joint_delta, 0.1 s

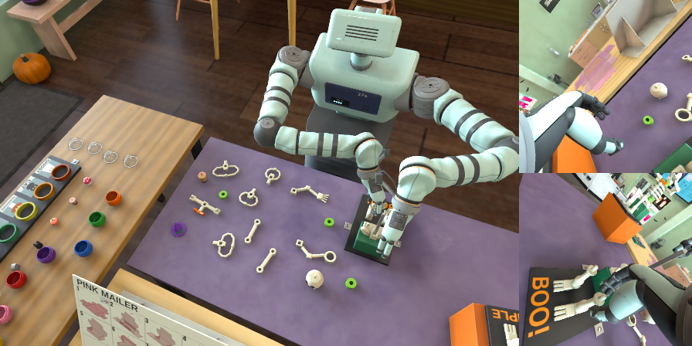R joints 105 18 -73 101 80 -90 96, 445 175 96, 0 1 -100, 77 64 0, 29, tips 13 18 105, 17 60 106, 4 60 105. L joints 103 74 -65 102 101 -92 82, 618 221 222, 0 -1 -100, -100 0 0, 44, tips 12 -11 104, 18 -68 105, 4 -68 105. Torso joints 127. Base. Camera 1064 135 1098, -49 -28 -82, -41 91 -7

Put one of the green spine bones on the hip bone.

R506526516517516502481501t500500500i500501500m500500500 L500499500500500499501501t500500500i500500500m500500500 B500500500
